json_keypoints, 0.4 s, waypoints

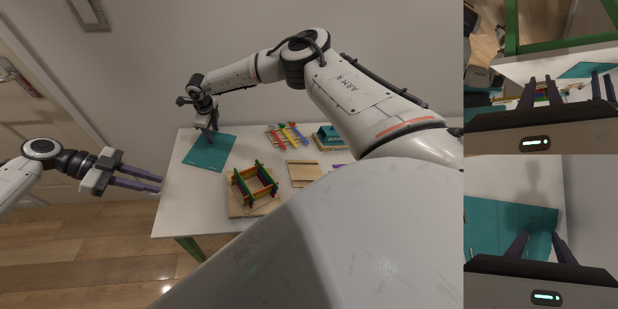R 621 -286 24, 17 -21 -96, 58 -77 27, 61. L 479 0 61, -41 -67 -62, 86 -52 0, 26. Base. Head -35 48. Camera 132 -45 488, 55 -39 -74, -58 -82 0
{"right": {"points": [600.4, -261.3, 139.7, 596.9, -254.8, 13.2, 644.4, -317.3, 34.9]}, "left": {"points": [528.1, 81.1, 134.9, 498.9, -11.6, 60.9, 459.5, 12.3, 60.9]}, "base": [0.0, 0.0, 0.000], "head": [-0.616, 0.840]}

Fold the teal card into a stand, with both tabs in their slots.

{"right": {"points": [598.7, -258.4, 131.2, 600.3, -259.7, 5.9, 642.3, -314.4, 27.9]}, "left": {"points": [529.5, 80.9, 133.9, 500.1, -11.8, 59.9, 460.7, 12.1, 59.9]}, "base": [0.0, -0.1, 0.000]}
